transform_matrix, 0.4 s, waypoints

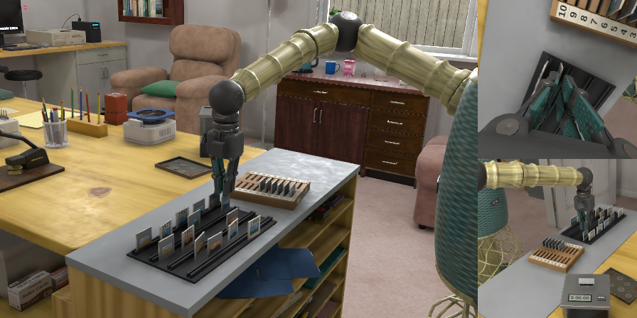R 693 112 78, 0 0 -100, -100 -7 0, 10. Camera 123 1116 550, 44 -84 -32, -88 -48 3
matrix: 0.070 -0.998 -0.002 0.693 -0.998 -0.070 -0.003 0.112 0.003 0.002 -1.000 0.078; gripper: 0.010

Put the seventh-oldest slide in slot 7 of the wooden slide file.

matrix: 0.070 -0.998 -0.002 0.694 -0.998 -0.070 -0.003 0.110 0.003 0.002 -1.000 0.058
